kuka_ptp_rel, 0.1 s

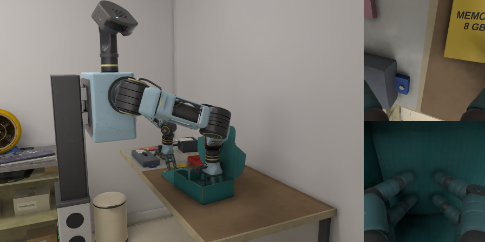R joints 72 16 -106 78 76 -66 -28, 457 -39 17, 0 0 -100, -11 99 0, 25, tips 19 -21 130, 19 20 130, -19 19 130, -19 -20 130. L joints 80 64 -119 102 -115 66 -34, 397 378 21, -3 25 -97, 11 -96 -25, 112, tips 19 94 113, 19 -94 113, -19 -93 114, -19 94 113. Torso joints 769. Base. Camera -161 -1110 541, 40 90 -17, 91 -41 -1

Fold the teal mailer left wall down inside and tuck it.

R: GRIP(27.4)
L: PTP_REL {A1 0.25, A2 0.78, A3 0.38, A4 0.58, A5 0.75, A6 -0.58, A7 -0.74}
